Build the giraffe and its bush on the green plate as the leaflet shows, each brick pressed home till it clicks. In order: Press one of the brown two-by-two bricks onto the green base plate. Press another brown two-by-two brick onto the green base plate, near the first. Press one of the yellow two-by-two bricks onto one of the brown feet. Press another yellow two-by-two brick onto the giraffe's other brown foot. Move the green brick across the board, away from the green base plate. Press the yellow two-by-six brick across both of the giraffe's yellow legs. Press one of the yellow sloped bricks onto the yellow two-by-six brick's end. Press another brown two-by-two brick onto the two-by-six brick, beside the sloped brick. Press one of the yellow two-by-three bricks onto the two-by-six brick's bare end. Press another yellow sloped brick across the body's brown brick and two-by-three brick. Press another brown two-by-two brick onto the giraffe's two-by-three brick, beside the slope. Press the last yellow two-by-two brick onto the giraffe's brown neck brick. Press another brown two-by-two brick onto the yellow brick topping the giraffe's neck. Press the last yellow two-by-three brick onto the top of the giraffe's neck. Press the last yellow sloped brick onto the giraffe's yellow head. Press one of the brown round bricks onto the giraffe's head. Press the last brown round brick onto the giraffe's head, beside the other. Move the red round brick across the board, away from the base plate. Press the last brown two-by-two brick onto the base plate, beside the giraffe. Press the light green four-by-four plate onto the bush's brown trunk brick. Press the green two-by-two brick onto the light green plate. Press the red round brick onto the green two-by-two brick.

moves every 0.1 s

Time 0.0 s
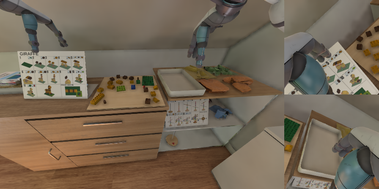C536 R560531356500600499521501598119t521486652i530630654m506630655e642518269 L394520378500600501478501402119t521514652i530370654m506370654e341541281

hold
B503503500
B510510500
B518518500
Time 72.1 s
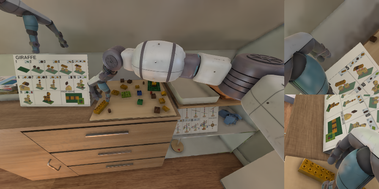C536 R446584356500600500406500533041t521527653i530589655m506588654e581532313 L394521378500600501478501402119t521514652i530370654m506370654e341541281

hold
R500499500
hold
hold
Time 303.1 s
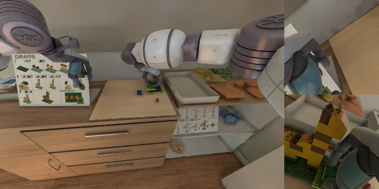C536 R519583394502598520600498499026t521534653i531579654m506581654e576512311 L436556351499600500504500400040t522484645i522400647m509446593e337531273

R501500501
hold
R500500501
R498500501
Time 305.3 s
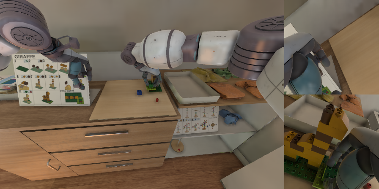C536 R519584394502598520600498499025t521534653i531579654m506581654e576513311 L436556351499600500504500400040t522484645i522400647m509446593e337531273

hold
hold
R500501500
R500499499
R500497499
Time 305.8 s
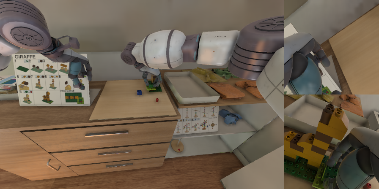C536 R519583394502598520600498499025t521534653i531579654m506581654e576513312 L436556351499600500504500400040t522484645i522400647m509446593e337531273

R501497499
R501499499500499500500
R501502499
R501503500
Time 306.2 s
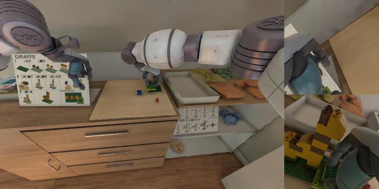C536 R519583394502598520600498500026t521534653i531579654m506581654e576513311 L436556351499600500504500400040t522484645i522400647m509446593e337531273

R500502499t504529491i499481494
R500501499
hold
R501501501
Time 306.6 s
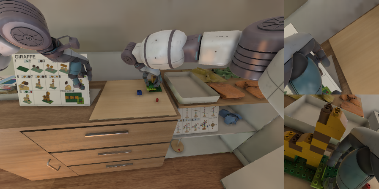C536 R519584394502598520600498500026t522534653i531580655m506581654e577513311 L436556351499600500504500400040t522484645i522400647m509446593e337531273

hold
R500501502
hold
R499501501
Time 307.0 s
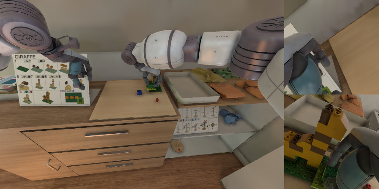C536 R519584394502598520600498500026t522534653i531580655m506581654e577513311 L436556351499600500504500400040t522484645i522400647m509446593e337531273

R498501499
hold
R500501499
R501501499
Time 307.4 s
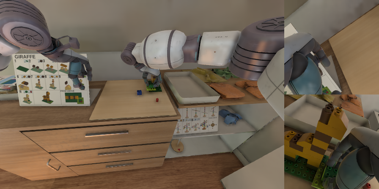C536 R519584394502598520600498500026t522534653i531580655m506581654e576513311 L436556351499600500504500400040t522484645i522400647m509446593e337531273

hold
R501502501
R501504501
R500506501
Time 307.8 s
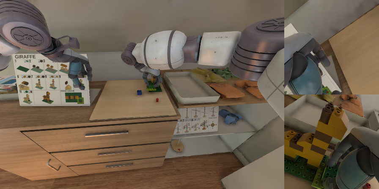C536 R519584394502598520600498500025t522534653i531580655m506581654e577514312 L436556351499600500504500400040t522484645i522400647m509446593e337531273

R500508501
R500509501
R500509501
R501511501e499503501
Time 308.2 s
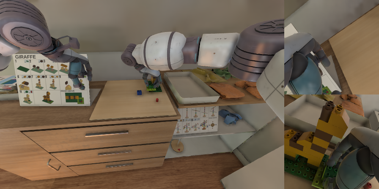C536 R519585394502598520600498500025t522534653i531580655m506581654e577515312 L436556351499600500504500400040t522484645i522400647m509446593e337531274

R501512501e498501501
R500514501e499504501
R500502502
hold
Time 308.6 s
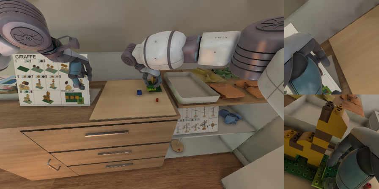C536 R519584394502598520600498500026t522534653i531580655m506581654e576513312 L436556351499600500504500400040t522484645i522400647m509446593e337531273

hold
R500502500
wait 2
R500502500t502521494i499486496m500494498 Lt501498496i501502496
Rt500506499i500496499m500498500 Lt502494491i502506491
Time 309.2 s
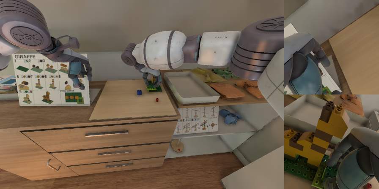C536 R519584394502598520600498500026t522534653i530580655m506581654e577513312 L436556351499600500504500400039t522483644i522401646m509446593e337531273

R500501500t500499500i500501500m500501500 Lt502491489i503508489
R500500500 Lt501490492i502509493
Ri500501500m500501500 Lt500490496i501510497
R500499500t500500499i500501500m500501500 Lt500492499i501510500
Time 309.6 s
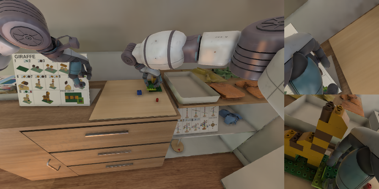C536 R519584394502598520600498500030t522532653i531582655m506582654e577513311 L436556351499600500504500400022t524472634i525412635m509446593e337531273

R500493500t500497500i500503500m500504500 Li501505500
R501487498t500493500i500509500m500508500 Lt501497500i501505500
R505480490499495500500t500492500m500508500 Lt501500500
R513478480498490500500t500495501i499506500m500505501 L503501500t500499500
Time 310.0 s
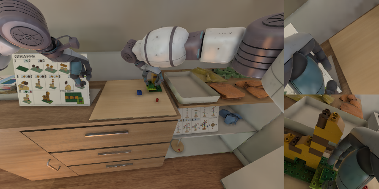C536 R520580392502598519600498503042t522526653i531589655m506589654e579511310 L436556351499600500504500400013t524466634i526420635m509446593e337531273

R527477475498487500500t500499501e544476479 L517505502500499500500t500498500
R539480473497485500500e549464470 L534510504500497500500t500500499i500501500
R546482474496484500500e554468465 L546514507500496500500t500498499i500503499m500500499
R547484474496485500500e555479464 L549515507500496501500t500499500i499500500m499500500
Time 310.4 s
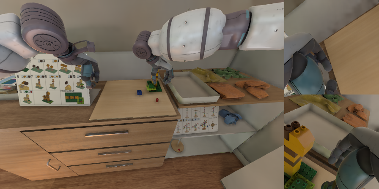C536 R534571381498599516597498524046t522525654i530591655m506591655e598499299 L447560352500600500508500400011t524465633i526421635m509446593e344529284

R547484474496485500500e557489462 L549516508500496501500t499500500i500501500
R546482474497484499500e557498461 L549515507500496500500t500498499i500502499m500500499
R546483474497484499500 L549515507500496500500t500498500i500499500m500500501
R546483474497485499500 L550515507501496500500
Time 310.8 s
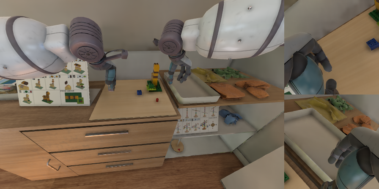C536 R553564369496599511589498546045t522525654i530591655m506591655e622496282 L468566355499600499514499401009t524463633i526423635m508446592e360526304

R546484475497485499500e548501453 L549516507501496500500m500500501e545496541
R546484475497485499500e546503450 L549516507500496500500e546496538
R546484474497484499500e544511450 L549515507500496500500e548498536
R546484474497484498500e543524452 L549516507500496500500e549501533
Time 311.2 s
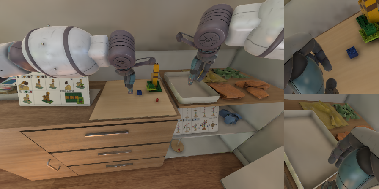C536 R572557358496600506576499565045t522525654i530591655m506591655e641499261 L489573358499600499520499402009t524463633i526421635m508446593e380525320

R547484475497485498500e540529452 L549515507501496500500e550502529
R547485475497485498500e535526451 L549515507501496500500e552504528
R545484475498485498500e531527451 L548515507501496500500e551505524
R543484476498485498500e526525453 L545515506501496500500e548505520
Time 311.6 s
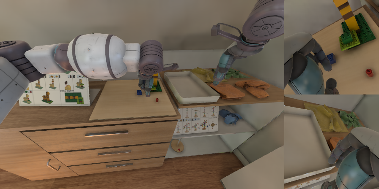C536 R591550347498600502560499580045t522525654i530591655m506591655e656510240 L509579360499600500526500403009t524463633i526421635m508446593e401527332

R539487478498487498500e519518457 L539514505501497499500e541505514
R531490482498489498500e514511464 L531513504500498499500
R517494490499494499500 L517508503
R505497497
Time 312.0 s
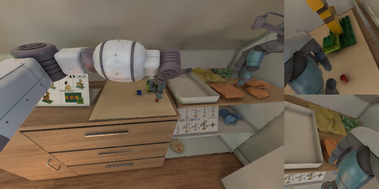C536 R604546339500600500546500589045t522525654i530591655m506591655e662516226 L522584362500600499529499404009t524463633i526421635m508446593e415528337

hold
hold
L505509503501499500500
L509517506
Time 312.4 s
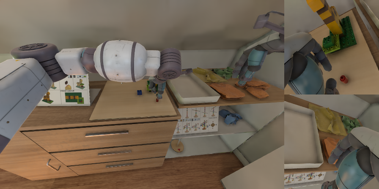C536 R605546339500600500546500589045t522525654i530591655m506591655e662516226 L523585363500600500530500405009t524463633i526421635m508446593e416529337

L507522505
L502519503
L500511500
hold
